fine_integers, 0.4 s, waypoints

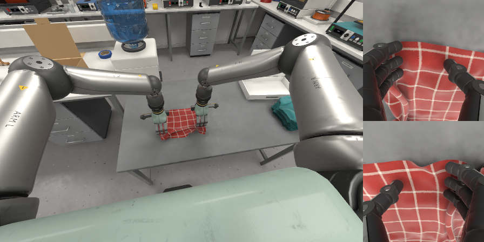R 547 -199 806, 0 -1 -100, -100 1 0, 61, tips 0 -40 145, 23 39 147, 0 39 147, -23 38 147. L 535 35 808, 0 0 -100, 100 -1 0, 60, tips 0 39 145, 23 -38 147, 0 -38 147, -23 -38 147. Base. Head -10 55. Camera 127 -13 1428, 56 -10 -82, -17 -98 0
54690,-19906,80566,22046,-22292,81,6082,0,-3964,14505,2303,3886,14663,0,3888,14672,-2303,3830,14662,53497,3532,80795,22317,22087,30,6004,0,3937,14504,2303,-3817,14681,0,-3836,14673,-2303,-3841,14656,0,0,0,-1745,9606

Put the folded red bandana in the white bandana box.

53688,-19962,80293,22046,-22301,83,6083,0,-4010,14508,2303,3798,14619,0,3801,14628,-2303,3793,14682,52868,3527,80440,22304,22087,28,6080,0,3967,14505,2303,-3802,14678,0,-3824,14675,-2303,-3879,14659,1,1,1,-1745,9606
